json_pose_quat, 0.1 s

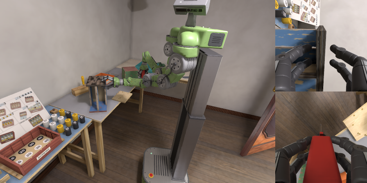R 325 -555 1017, 10 -9 -99, 82 57 4, 34, tips 19 -24 145, 18 27 146, -18 24 145, -18 -25 145. L 660 -150 1083, 97 25 0, 0 0 100, 38, tips 18 26 147, 18 -28 147, -18 -28 147, -18 28 147. Base. Camera 270 975 1620, 6 -88 -47, -99 -9 5
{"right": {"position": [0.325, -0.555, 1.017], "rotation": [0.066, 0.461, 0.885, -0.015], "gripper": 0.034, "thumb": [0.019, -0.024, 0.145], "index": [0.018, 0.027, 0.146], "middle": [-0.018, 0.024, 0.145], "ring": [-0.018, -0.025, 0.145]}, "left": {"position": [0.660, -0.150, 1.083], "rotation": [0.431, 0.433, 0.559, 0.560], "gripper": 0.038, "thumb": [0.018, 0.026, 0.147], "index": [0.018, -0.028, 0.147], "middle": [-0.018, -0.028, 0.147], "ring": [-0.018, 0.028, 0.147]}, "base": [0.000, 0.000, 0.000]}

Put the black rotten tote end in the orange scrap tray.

{"right": {"position": [0.325, -0.555, 1.018], "gripper": 0.020, "thumb": [0.018, 0.013, 0.125], "index": [0.018, -0.026, 0.111], "middle": [-0.018, -0.028, 0.111], "ring": [-0.018, 0.027, 0.111]}, "left": {"position": [0.668, -0.148, 1.083], "rotation": [0.431, 0.434, 0.560, 0.559], "gripper": 0.027, "thumb": [0.018, 0.020, 0.147], "index": [0.018, -0.022, 0.147], "middle": [-0.018, -0.022, 0.147], "ring": [-0.018, 0.022, 0.147]}}
